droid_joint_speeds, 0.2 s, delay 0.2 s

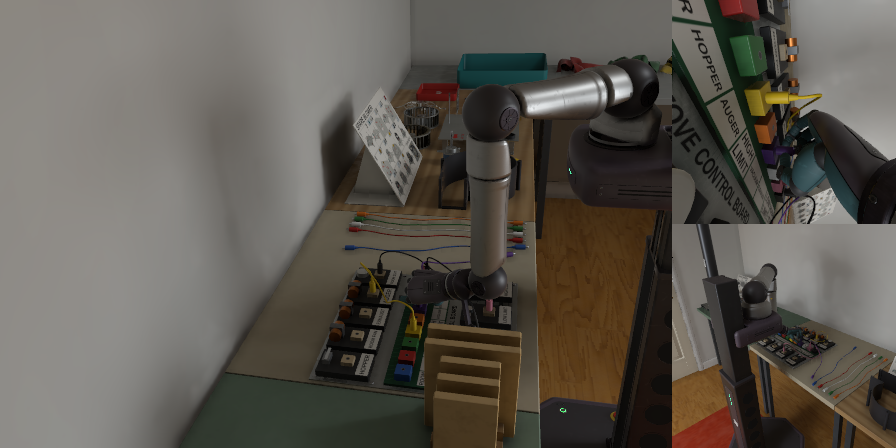R joints -44 86 0 96 72 -62 -53, 460 127 35, 22 -69 -69, 97 21 11, 1, tips 14 36 106, 18 58 109, 7 45 63, -10 43 56, -22 42 51. Torso joints 868. Base. Camera 279 1360 885, 25 -85 -46, -97 -25 -6

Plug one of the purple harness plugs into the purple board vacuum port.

[0.00, 0.06, 0.00, -0.06, 0.00, 0.00, 0.00, 1.00, 0.000, 0.000, 0.000, 0.000, 0.000, 0.000, 0.000, 0.000, 0.000, 0.000, 0.000, 0.000, 0.000, 0.000, 0.000, -0.001, 0.000, 0.000, 0.00]
